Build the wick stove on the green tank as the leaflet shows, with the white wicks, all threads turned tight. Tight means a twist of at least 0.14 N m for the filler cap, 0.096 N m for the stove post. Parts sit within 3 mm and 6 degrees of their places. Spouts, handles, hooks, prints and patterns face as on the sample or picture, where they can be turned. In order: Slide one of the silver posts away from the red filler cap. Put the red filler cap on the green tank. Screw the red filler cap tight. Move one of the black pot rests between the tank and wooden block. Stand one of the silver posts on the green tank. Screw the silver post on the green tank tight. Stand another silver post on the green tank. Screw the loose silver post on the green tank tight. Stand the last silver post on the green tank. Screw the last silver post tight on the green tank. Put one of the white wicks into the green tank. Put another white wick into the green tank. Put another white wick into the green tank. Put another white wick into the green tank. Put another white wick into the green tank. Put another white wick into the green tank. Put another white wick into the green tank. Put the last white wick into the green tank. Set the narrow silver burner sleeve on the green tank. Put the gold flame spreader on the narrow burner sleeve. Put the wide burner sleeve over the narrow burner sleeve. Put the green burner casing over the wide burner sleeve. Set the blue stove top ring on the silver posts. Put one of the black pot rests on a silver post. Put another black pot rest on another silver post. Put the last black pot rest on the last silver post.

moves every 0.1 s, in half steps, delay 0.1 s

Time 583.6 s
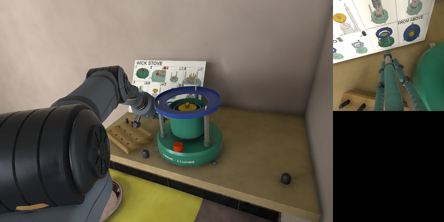C529 R480619459534570563593464491031e458541360

R480400499497510494500
R484398498497512494500
R497396494499512496500
R507396491499512496500
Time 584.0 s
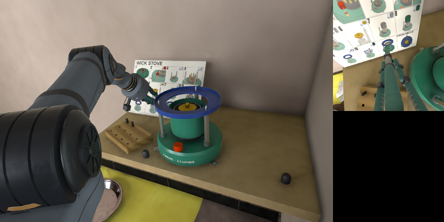C529 R476600458540570559591460485031e453531359

R522400485499512496500
R535406481500512498500
R554418473502510500500
R569428467502508502500
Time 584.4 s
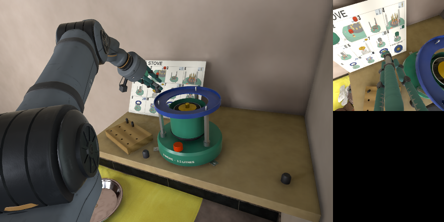C529 R482579455546569555588459478031e453518357

R580444463501508504500
R586460461501508504500
R590476460501506504500
R593488458499506504500
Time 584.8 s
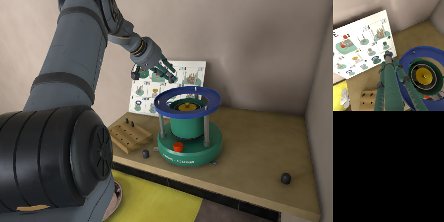C529 R499568447548569554588461472031e463502351

R593502458499506504500
R584510461501504504500
R565514471502504502500
R541514479500504500500
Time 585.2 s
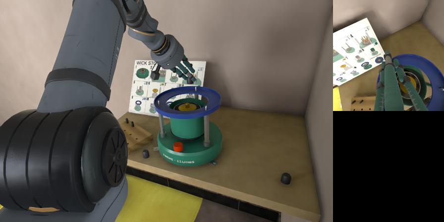C529 R518569438547570553588464469031e475495345

R517508490
hold
hold
hold
